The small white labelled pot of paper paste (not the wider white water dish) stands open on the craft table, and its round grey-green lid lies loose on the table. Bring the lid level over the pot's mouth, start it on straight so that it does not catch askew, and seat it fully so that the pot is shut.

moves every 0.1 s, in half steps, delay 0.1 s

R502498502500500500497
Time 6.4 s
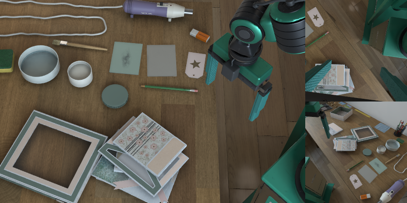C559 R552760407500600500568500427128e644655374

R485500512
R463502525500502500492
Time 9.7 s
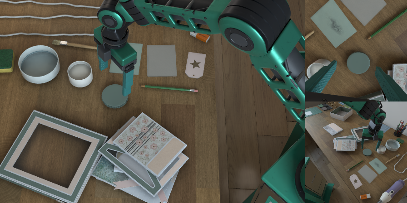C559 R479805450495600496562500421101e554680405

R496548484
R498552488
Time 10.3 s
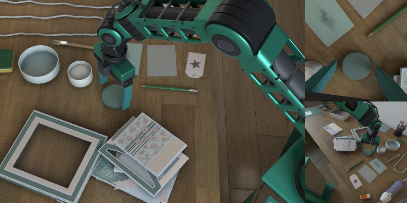C559 R477819447495600495562500421101e548685406

hold
hold
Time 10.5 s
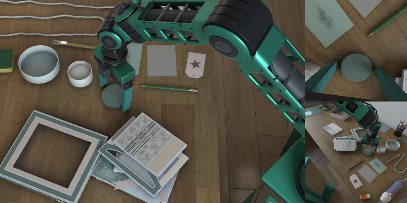C559 R478821447495600495562500421101e547686406

R500498502500500500460
R500498502500500500460
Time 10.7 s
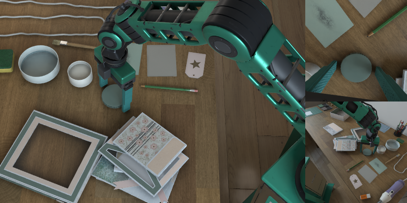C559 R478821447495600495562500421101e547686406

R502498502500500500460
R502498502500500500468
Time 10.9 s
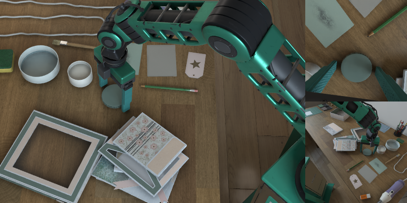C559 R477821447495600495562500421092e547686406

hold
hold
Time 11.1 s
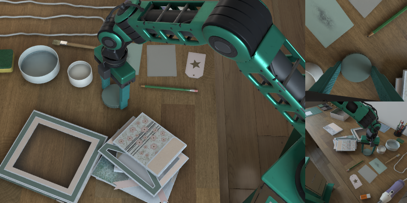C559 R477821447495600495562500421076e547686406

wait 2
R498478502
R493458507
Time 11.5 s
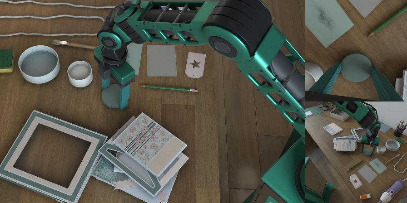C559 R477821447495600495562500421076e547686406

R478442517
R461438527
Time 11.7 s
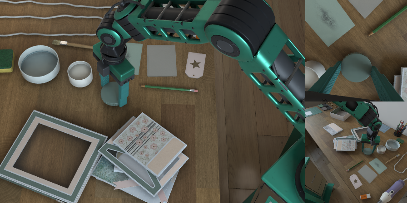C559 R477817448495600496562500421076e549685406

R448444535
R437460543
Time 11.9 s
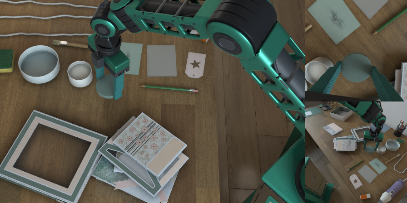C559 R472810450495600496562500421076e549685407

R432478548
R432494546
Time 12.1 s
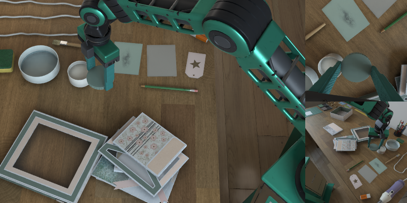C559 R464805456495600495562499421076e545692414

R443508538
R458518532
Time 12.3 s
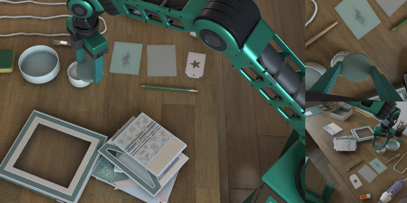C559 R458805460495600495562499421076e543695416

R476522517
R489520510
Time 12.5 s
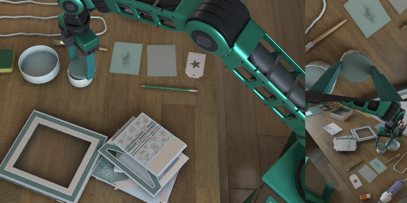C559 R453807463495600495562499421076e540701420

R496510503500500502500
hold
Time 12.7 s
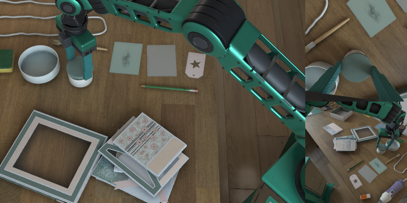C559 R452809464495600495562499421076e539703421

hold
hold
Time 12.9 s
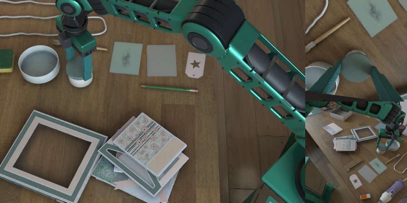C559 R451809464494600495562500421076e539703421

hold
R500504502
R500508502
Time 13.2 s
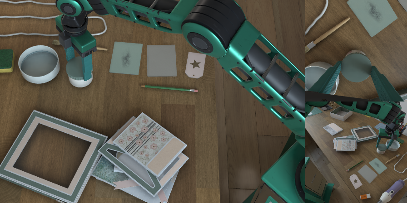C559 R451810464494600495562500421076e539703421

R500508502
R500506502
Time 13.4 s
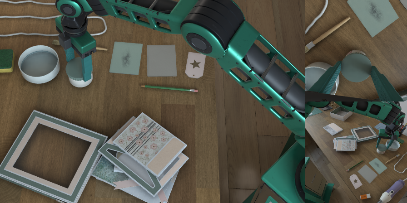C559 R451811464495600495562500421076e538704421

R502506502
R502504502
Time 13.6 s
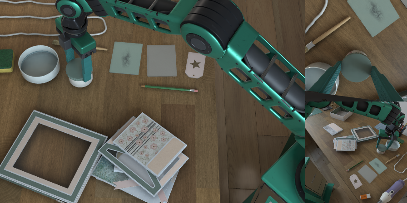C559 R451812464495600495562500421076e538704421

hold
hold
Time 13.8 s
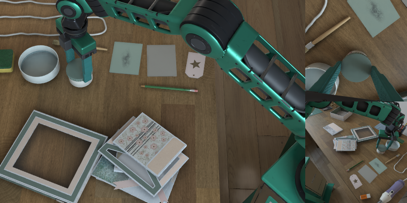C559 R451812464494600495562500421076e538704421

hold
R502510502
R502520502
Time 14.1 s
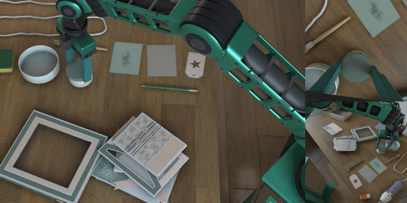C559 R451812464494600495562500421076e538705421

R502522500
R502522502
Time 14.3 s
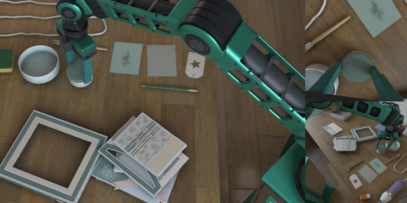C559 R451814464494600495562500421076e538705421

R502524502
R502522502
R502512502
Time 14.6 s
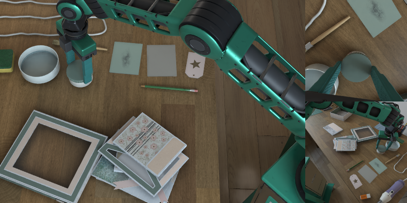C559 R451814464494600495562500421076e537705421

R502504502
R502498502
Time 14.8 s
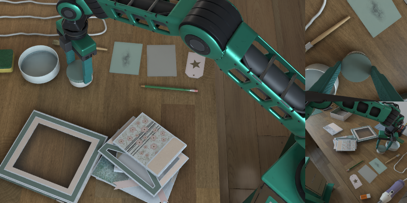C559 R451814464495600495562500421076e537705421

R502494502
R502492502
hold
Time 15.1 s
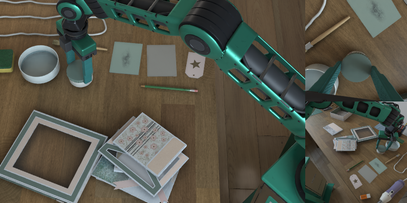C559 R451814464495600495562500421076e538705421

hold
hold
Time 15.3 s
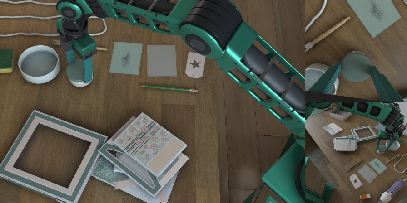C559 R451813464495600495562500421076e538705421

R500500500
R500502500500500500518
R502502502
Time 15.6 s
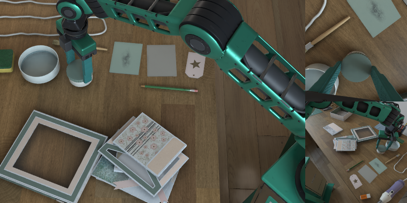C559 R451813464495600495562500421076e538705421

R502500502
hold
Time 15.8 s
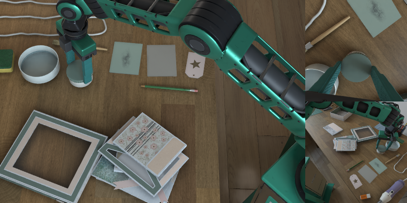C559 R451814464495600495562500421091e537705421

hold
hold
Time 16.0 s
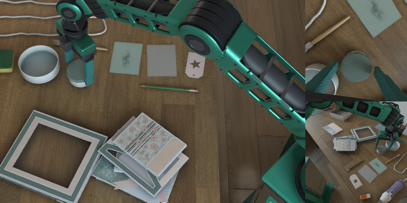C559 R451814464495600495562500421094e537705421

R502496502
R502480502
R505460503
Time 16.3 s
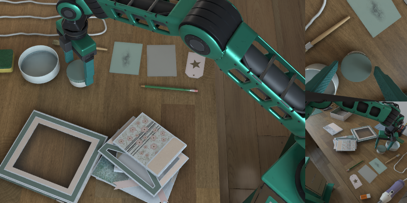C559 R451813464495600495562500421094e538705421

R505442503
R505432505
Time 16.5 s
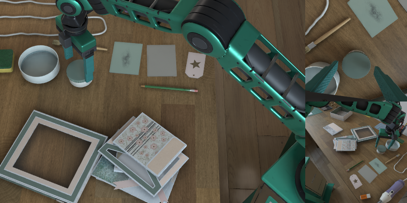C559 R452808464495600496562500421094e539703421

R506426503
R506428503
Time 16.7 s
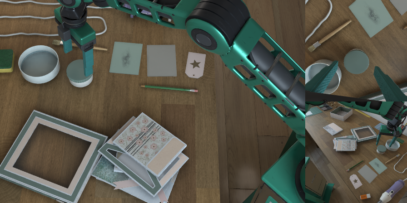C559 R452800465494600496562500421094e541701421

R505442503
R505458505
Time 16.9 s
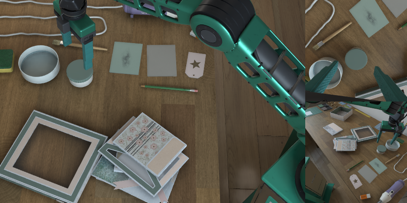C559 R452793465494600496562500421094e543699421

R503476504
hold
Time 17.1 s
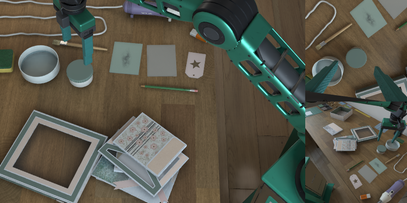C559 R453789466494600496562500421094e544698422

hold
hold
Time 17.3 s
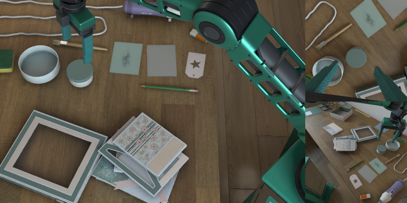C559 R453789465495600496562500421094e544697422

hold
hold
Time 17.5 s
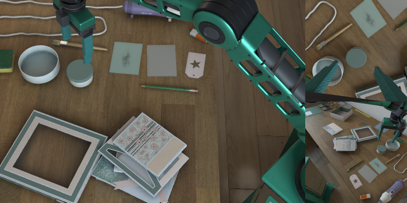C559 R453789465495600496562500421094e544698422

hold
hold
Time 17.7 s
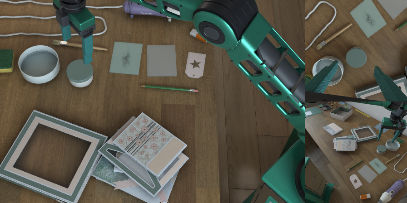C559 R453789465495600496562500421094e544698422

hold
hold
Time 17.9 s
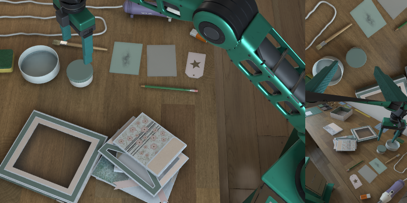C559 R452789465495600496562500421094e544698422

done
